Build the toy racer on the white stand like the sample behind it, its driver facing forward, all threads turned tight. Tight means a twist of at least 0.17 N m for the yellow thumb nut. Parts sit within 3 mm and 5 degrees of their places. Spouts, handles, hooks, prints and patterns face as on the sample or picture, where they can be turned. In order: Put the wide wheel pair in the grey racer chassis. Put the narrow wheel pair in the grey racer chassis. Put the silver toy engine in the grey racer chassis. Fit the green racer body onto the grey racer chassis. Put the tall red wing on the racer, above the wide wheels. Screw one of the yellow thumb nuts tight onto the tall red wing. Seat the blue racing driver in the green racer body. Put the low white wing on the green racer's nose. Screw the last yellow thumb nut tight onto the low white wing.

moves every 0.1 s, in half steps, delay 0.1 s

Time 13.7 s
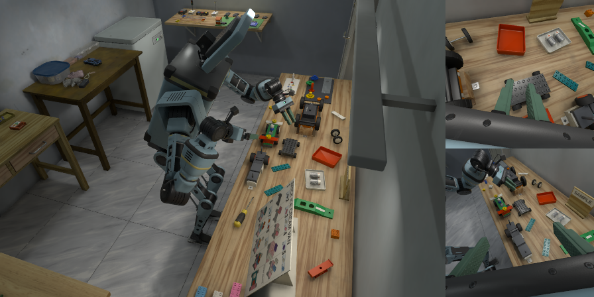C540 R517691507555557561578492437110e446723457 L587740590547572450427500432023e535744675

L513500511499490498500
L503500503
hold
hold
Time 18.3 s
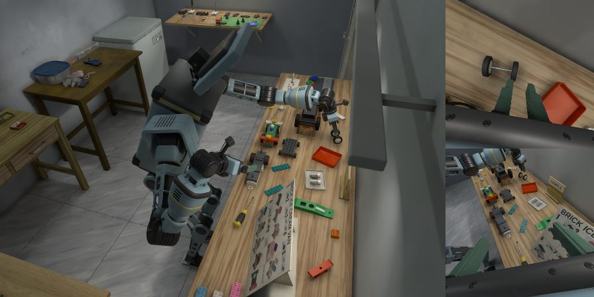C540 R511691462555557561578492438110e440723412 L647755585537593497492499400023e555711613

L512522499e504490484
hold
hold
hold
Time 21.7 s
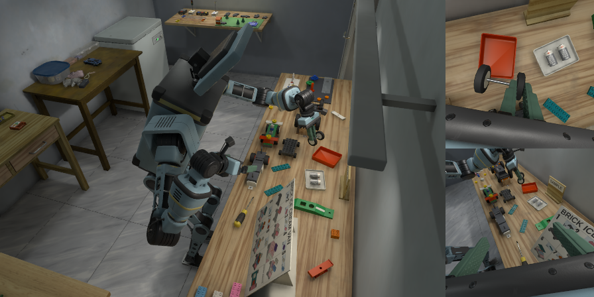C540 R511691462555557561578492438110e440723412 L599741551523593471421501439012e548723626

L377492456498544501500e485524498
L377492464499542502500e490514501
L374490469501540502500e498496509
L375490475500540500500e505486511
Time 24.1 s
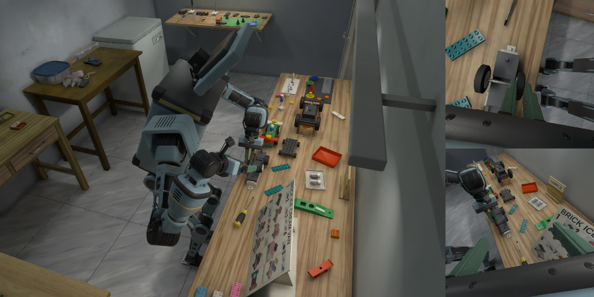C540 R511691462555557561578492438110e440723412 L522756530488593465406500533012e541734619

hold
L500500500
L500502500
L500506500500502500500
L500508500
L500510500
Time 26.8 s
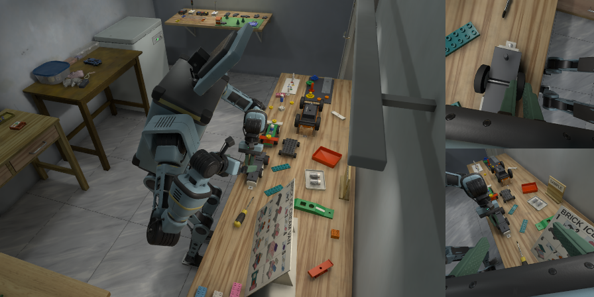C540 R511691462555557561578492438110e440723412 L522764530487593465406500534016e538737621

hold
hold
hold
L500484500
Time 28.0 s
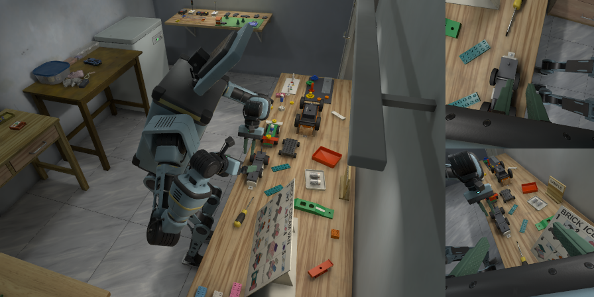C540 R511691462555557561578492438110e440723412 L522738530488593465406500534023e549723614

L500492500
hold
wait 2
B500498500
B500495500
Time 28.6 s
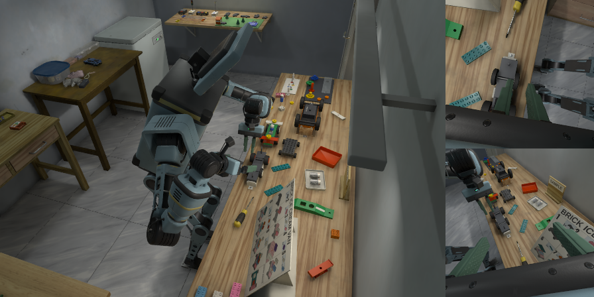C540 R511691462555557561578492438110e440723412 L522737530487593465406500534023e550722614

B499490500
B499486500
B498481500
L499500498 B498477500
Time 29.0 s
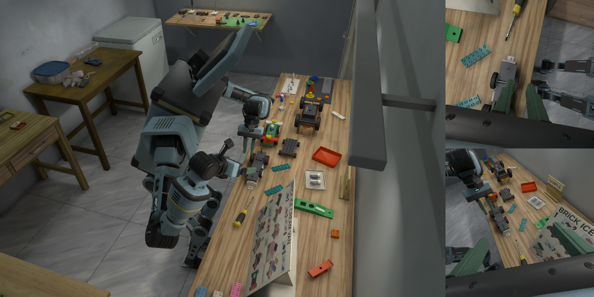C540 R509691457555557561578492438110e438723406 L520737524487593465406500534023e548722608

B498474500
B498471500
B497468501
B497466501
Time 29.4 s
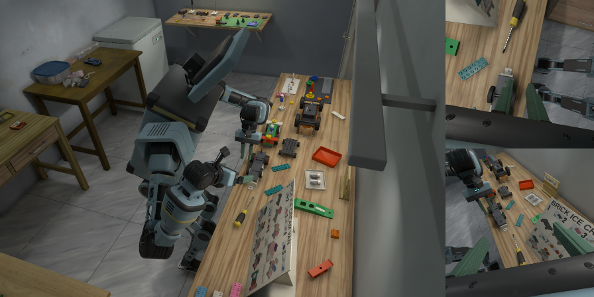C540 R506691446555557561578492438110e435723395 L517737514487593465406500534023e544722597

B497464500
B497463500
B497463500
B497463500
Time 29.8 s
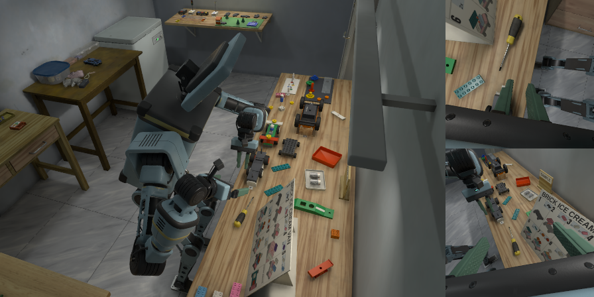C540 R501691431555557561578492438110e430723380 L512737499487593465406500534023e539722582

B497462500
B497463501
B497465501
B497467500
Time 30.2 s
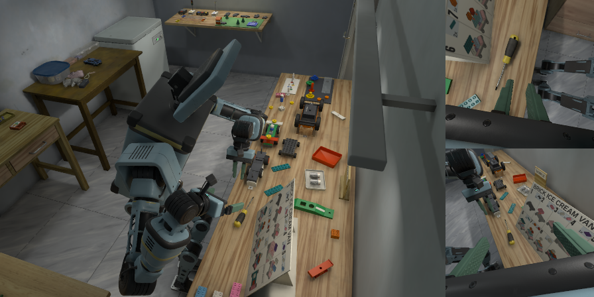C540 R496691416555557561578492438110e425723364 L507737484487593465406500534023e533722566

B497469500
B498472500
B498475500
B498479500
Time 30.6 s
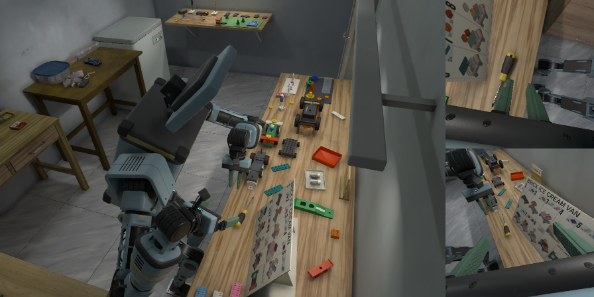C540 R492691404555557561578492438110e421723353 L502737472488593465406500534023e529722555

B499483500
B499487500
B499492500
B500496500
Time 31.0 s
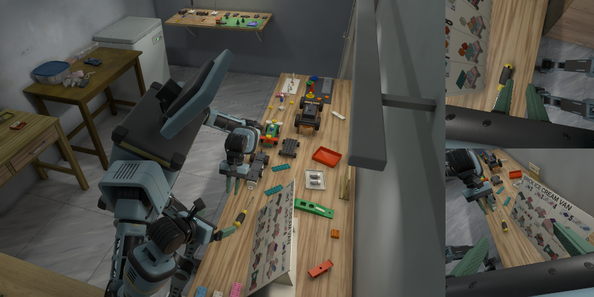C540 R490691397555557561578492438110e419723347 L500737465487593465406500534023e527722549

hold
hold
hold
hold
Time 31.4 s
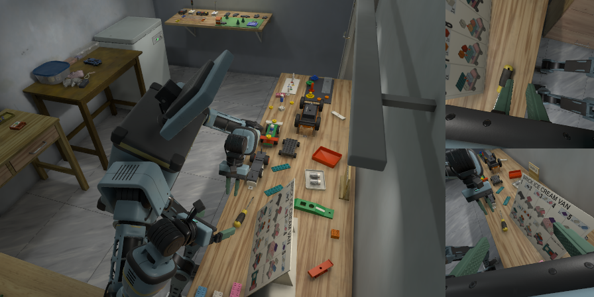C540 R490691397555557561578492438110e419723347 L500737465487593465406500534023e528722549

R509510479
R520520458499500502500
R532532434497500505500
R541542415496500507500
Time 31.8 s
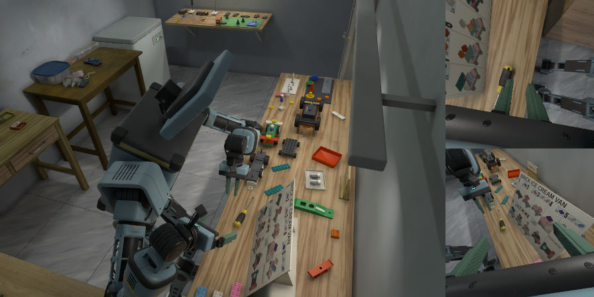C540 R492694391554558561578492438110e418724347 L500737465487593465406500534023e528722549

R549548404494502508500
R555552403494502508500
R560554406494502508500
R567556408494502508460
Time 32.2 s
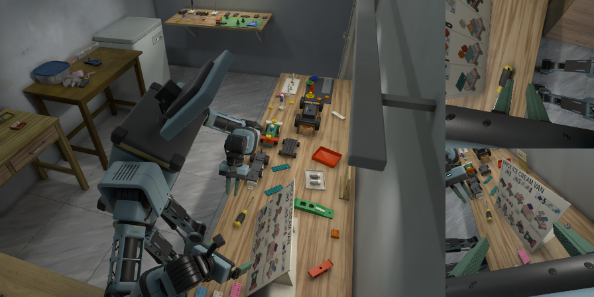C540 R503704370551563559578495438110e420721346 L500737465488593465406500534023e528722549

R573556415492502508460e542474487
R579558423492502508460e560482492
R589562437494502508460e575490501
R595562452495504505469e587498510
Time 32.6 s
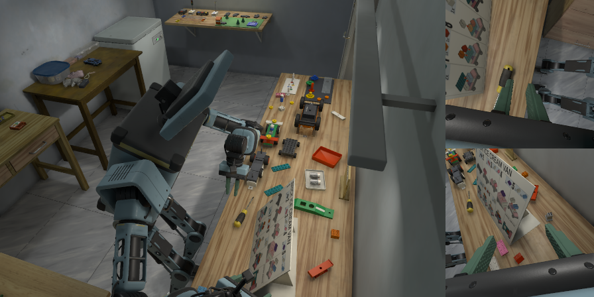C540 R519717353547568556578497438070e432717344 L500738465488593465406500534023e528723549

R603560475495502505500e596502520
R607560498493502506500e601502529
R610556518493502506500e600500535
R611552528493502506500e600496542
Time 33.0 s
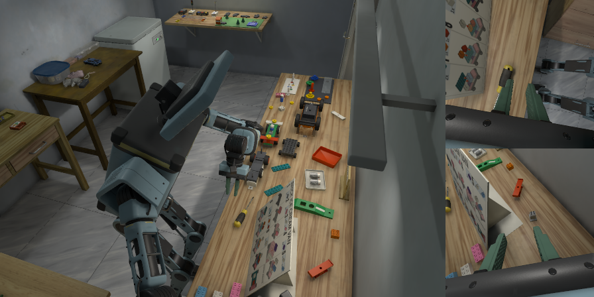C540 R541730349544572553578499437046e453717349 L500737465488593465406500534023e528722549

R604550532493502506500e595490545
R591548532495502505500
R567554536497502503500
R539562539496502501500
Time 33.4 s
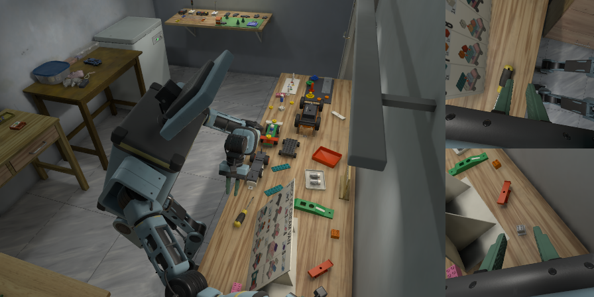C540 R561741355541576551578501437046e471715359 L500737465488593465406500534023e528722549

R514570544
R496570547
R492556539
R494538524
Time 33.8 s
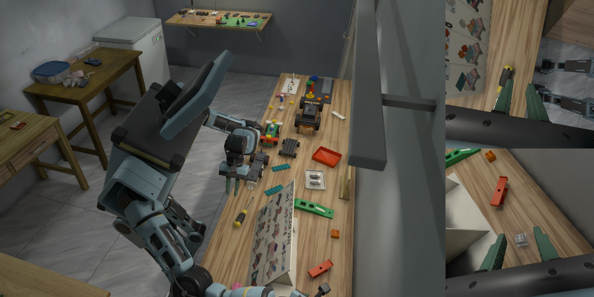C540 R563756365541577549577500436046e468724362 L500737465487593465406500534023e528722549

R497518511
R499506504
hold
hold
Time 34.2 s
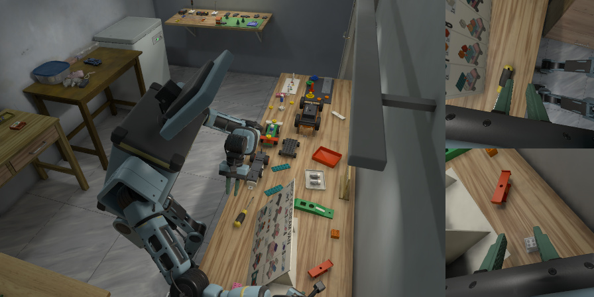C540 R563759367541577549577500436046e467725362 L500737465487593465406500534023e528722549

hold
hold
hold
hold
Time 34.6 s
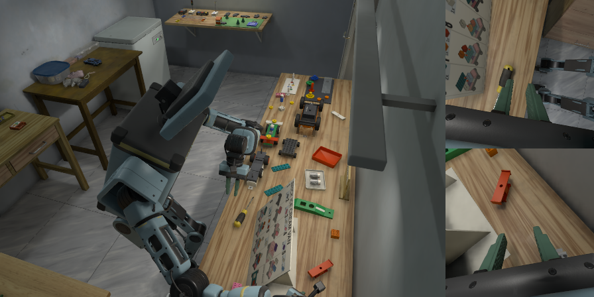C540 R563759367541577549577500436046e467725362 L500737465487593465406500534023e528722549

B502497500
B506490500
B510481500
B513475500
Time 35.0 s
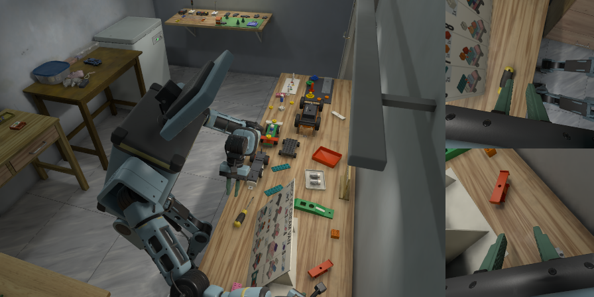C540 R564759361541577549577500436046e468725358 L502737459488593465406500534023e529722544

B515471500
B515472500
B513477500
B509485500
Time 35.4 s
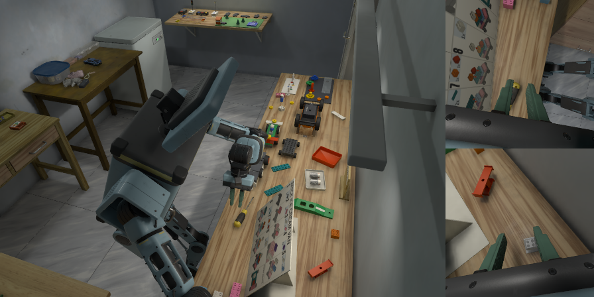C540 R568760348541576550577500436046e471725345 L505738446487593465406500534023e532722532

B504493500
hold
hold
hold
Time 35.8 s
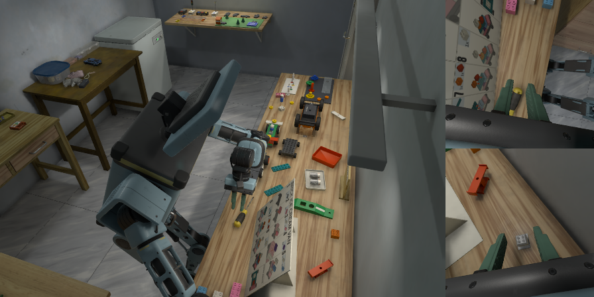C540 R568759348541577549577500436046e472725343 L505737446487593465406500534023e533722530

hold
hold
hold
hold
R500516500
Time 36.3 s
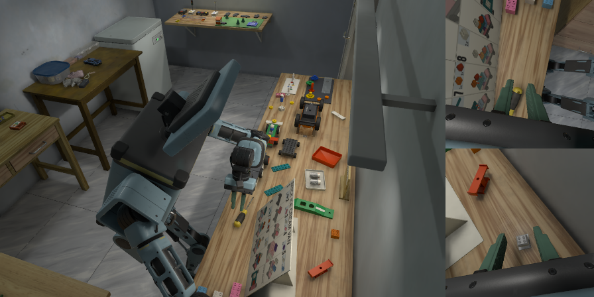C540 R568759348541577549577500436046e472725343 L505737446487593465406500534023e533722530

R500532500500498500500
R499544502
R501544502500496500500
R501538502
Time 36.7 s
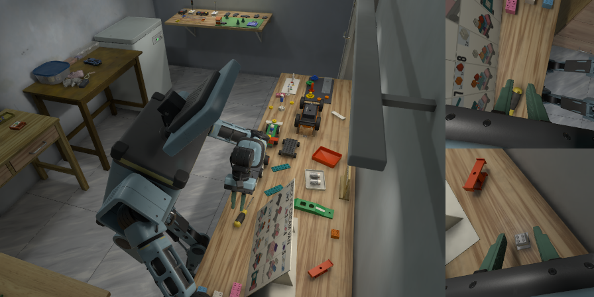C540 R568766348540577550578500437046e472727345 L505737446487593465406500534023e533722530

R501526502
R498516501
hold
hold
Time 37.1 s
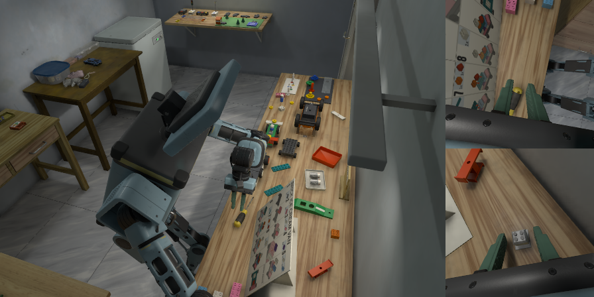C540 R568771348540577551579500438046e473728346 L505737446487593465406500534023e533722530

R500500500500500500467
hold
hold
hold
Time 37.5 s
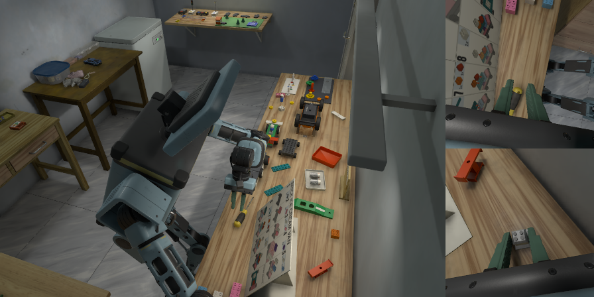C540 R568771348540576551579500438022e473728346 L505737446487593465406500534023e533722530

hold
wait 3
R499476498
R495450497
R480428493
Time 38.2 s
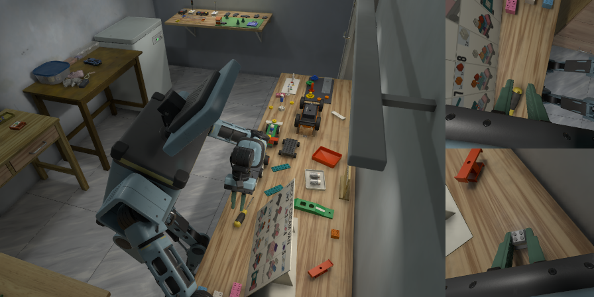C540 R568768348540576550579500438021e472727344 L505737445487593465406500534023e533722530

R460420488
R435416480
R418418478e429492457
R410414487e425490458
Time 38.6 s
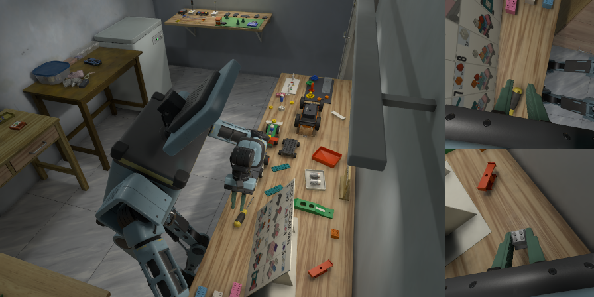C540 R557751345540577550578499438021e460725335 L505737446487593465406500534023e532722530

R412412503
R416410520
R423408537
R429412552
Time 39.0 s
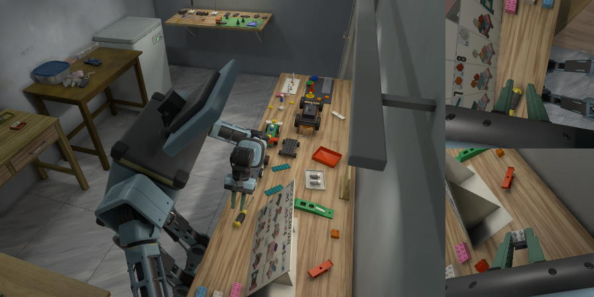C540 R538732347540577550578499438021e445720327 L505737445487593465406500534023e533722530

R433414561
R442420563
R451430558e492484492
R466448544
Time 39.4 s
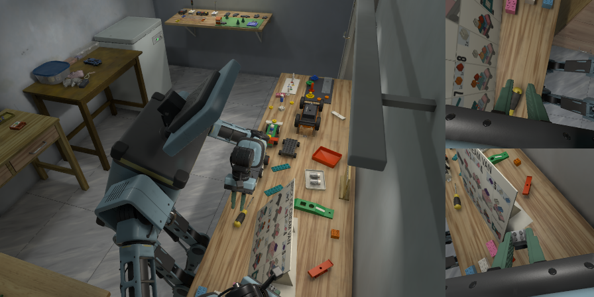C540 R525714359540577550578500438021e439715324 L505737446487593465406500534023e533722530

R479468530
R490484515
hold
hold
